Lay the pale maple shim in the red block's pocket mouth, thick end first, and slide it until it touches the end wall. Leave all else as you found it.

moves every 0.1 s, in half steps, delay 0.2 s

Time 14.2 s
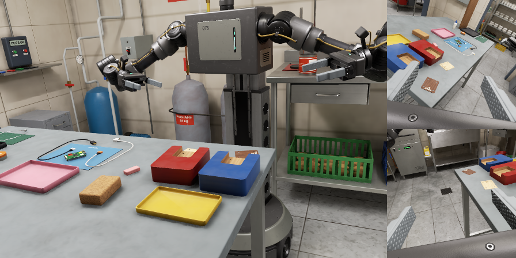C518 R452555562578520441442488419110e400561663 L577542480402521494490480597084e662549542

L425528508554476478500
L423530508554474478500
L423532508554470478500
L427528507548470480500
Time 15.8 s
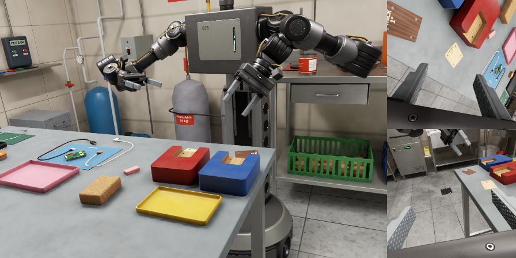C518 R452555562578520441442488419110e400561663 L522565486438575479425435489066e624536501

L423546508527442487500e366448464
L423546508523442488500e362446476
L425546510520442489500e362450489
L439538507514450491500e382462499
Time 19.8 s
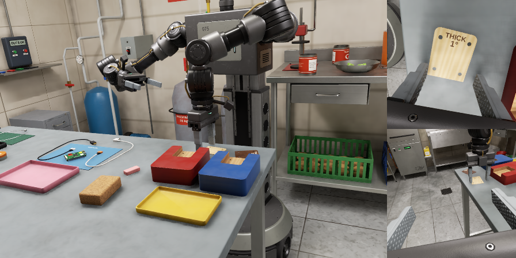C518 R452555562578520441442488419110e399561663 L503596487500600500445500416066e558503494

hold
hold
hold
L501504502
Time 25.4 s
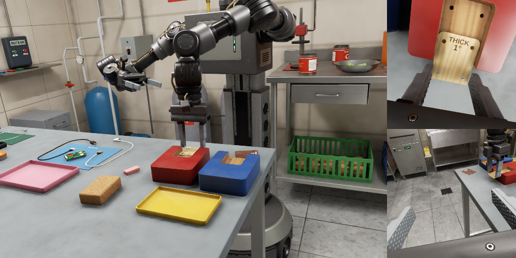C518 R451555562579519441442488419110e399561663 L492588475497599490406500535037e550493499

L505514522474500511500
L504516511484500508500
L503516503490500503500
hold
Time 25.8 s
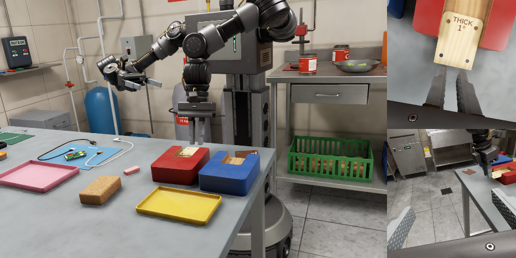C518 R452555562579520441442488419110e399561663 L494589481490596472406500535016e554492498

L500504500498500501500
hold
hold
L500500500
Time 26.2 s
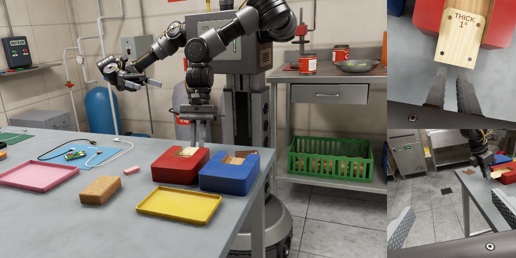C518 R452555562578520441442488419110e399561663 L494591481488594468406500534016e554494497

L498500494
L496500489
L494500481
L492500475
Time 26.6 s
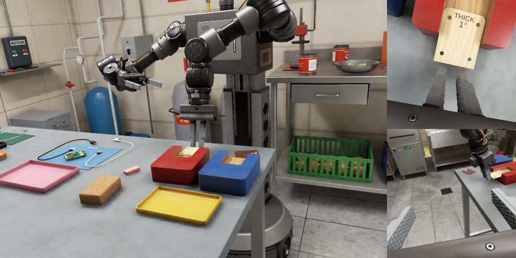C518 R452555562578520441442488419110e399561663 L494591481488594468406500534016e554494497

L491500473
L491500473
L492500475
L493498479
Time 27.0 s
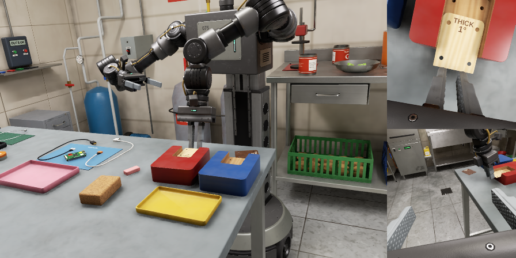C518 R452555562578520441442488419110e399561663 L492592476488594468406500534016e553495497

L496496487
L498494492
L498492494
L498488492
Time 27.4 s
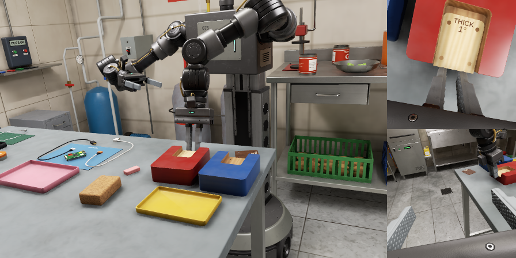C518 R451555562578520441442488419110e399561663 L491591472488594468406500535016e552495498

L496488489
L495494485
L495498485
L496500487
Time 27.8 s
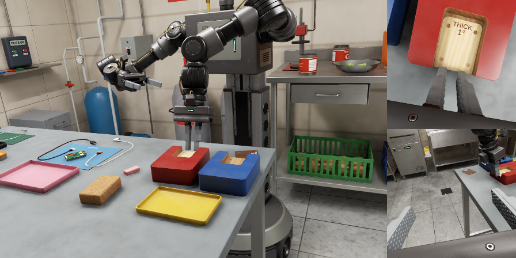C518 R452555562578520441442488419110e399561663 L490589470488594468406500535016e552495498

L496500489
L497500490
L497500490
L497500490
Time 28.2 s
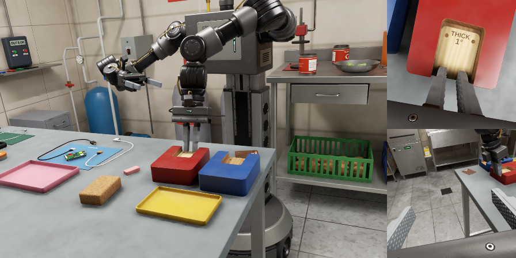C518 R451555562578520441442488419110e399561663 L489589468488594468406500535016e551495498

L498502492
L498502492
hold
hold
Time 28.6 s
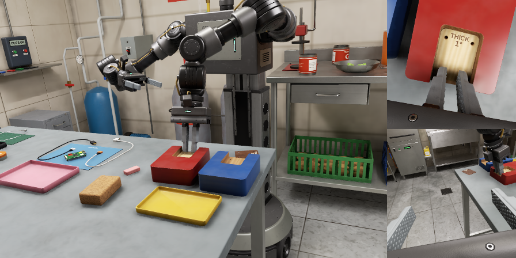C518 R452555562578520441442488419110e399561663 L489589466488594468406500535016e550495498

L499502498
hold
hold
L499482498
L499460498500500500540
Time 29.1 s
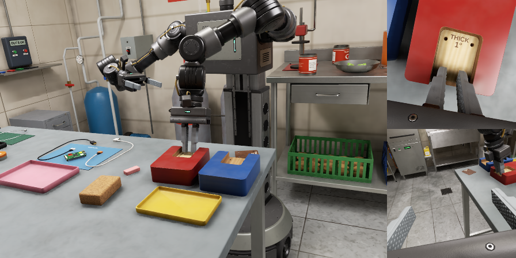C518 R452555562578520441442488419110e399561663 L488589465488594468406500534016e550496498

L502434506496500501540
L506422519494500502540
L509408533492500502536
L512408538490500503500
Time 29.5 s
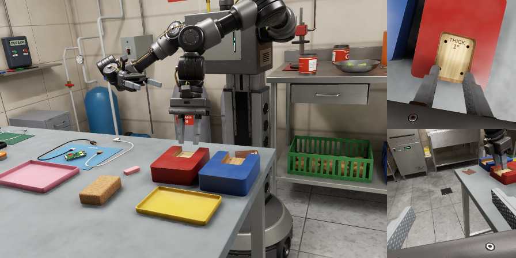C518 R451555562579520441442488419110e399561663 L488580466488593467406500534041e551491499

L514420535490500503500
L511442528494500502500
L505468515
hold
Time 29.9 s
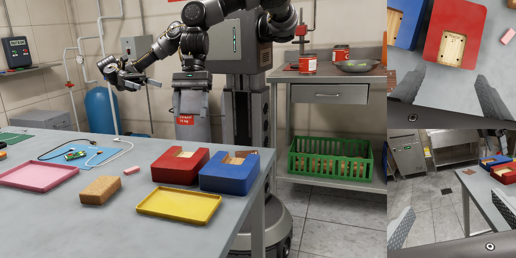C518 R452555562579519441442488419110e399561663 L491563473485591461406500535070e557479500

hold
hold
hold
hold
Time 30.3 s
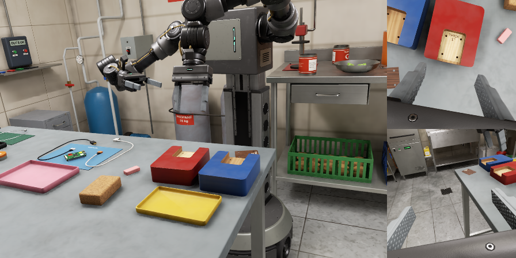C518 R451555562578520441442488419110e399561663 L491560474486591461406500535070e558476501

hold
hold
hold
hold
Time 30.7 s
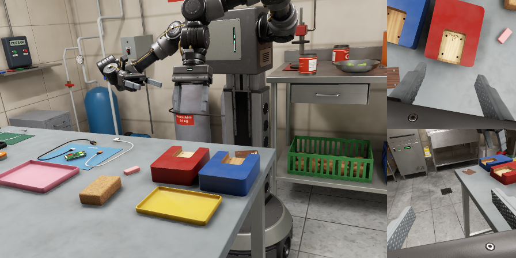C518 R452555562578520441442488419110e399561663 L491560474486591461406500535070e558476501

hold
hold
hold
hold
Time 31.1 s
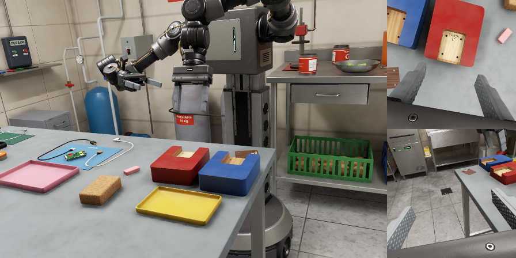C518 R452555562578520441442488419110e399561663 L491560474486591461406500535070e558476501

done
